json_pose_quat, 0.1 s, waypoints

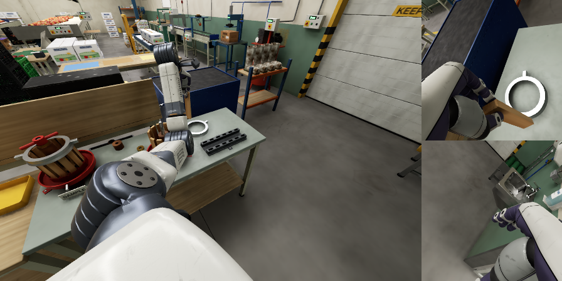R 491 -426 548, 0 0 -100, 100 0 0, 96, tips 15 -12 123, 21 106 124, 4 106 125, -13 107 122, -28 104 102. L 463 668 323, 0 0 -100, -81 -59 0, 1, tips 15 -36 124, 16 -57 125, 7 -45 63, -10 -42 56, -22 -42 51. Head 50 43. Camera 104 63 649, 48 56 -68, 76 -65 0
{"right": {"position": [0.491, -0.426, 0.548], "rotation": [0.000, -0.707, -0.707, 0.000], "gripper": 0.096, "thumb": [0.015, -0.012, 0.123], "index": [0.021, 0.106, 0.124], "middle": [0.004, 0.106, 0.125], "ring": [-0.013, 0.107, 0.122], "little": [-0.028, 0.104, 0.102]}, "left": {"position": [0.463, 0.668, 0.323], "rotation": [0.001, -0.892, 0.452, -0.001], "gripper": 0.001, "thumb": [0.015, -0.036, 0.124], "index": [0.016, -0.057, 0.125], "middle": [0.007, -0.045, 0.063], "ring": [-0.010, -0.042, 0.056], "little": [-0.022, -0.042, 0.051]}, "head": [0.865, 0.742]}

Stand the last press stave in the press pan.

{"right": {"rotation": [0.000, -0.706, -0.708, 0.000]}, "left": {"position": [0.418, 0.681, 0.333], "rotation": [-0.001, -0.871, 0.492, 0.000], "gripper": 0.000, "thumb": [0.017, -0.051, 0.118], "index": [0.018, -0.042, 0.120], "middle": [0.007, -0.044, 0.064], "ring": [-0.011, -0.041, 0.057], "little": [-0.021, -0.042, 0.051]}, "head": [0.863, 0.742]}
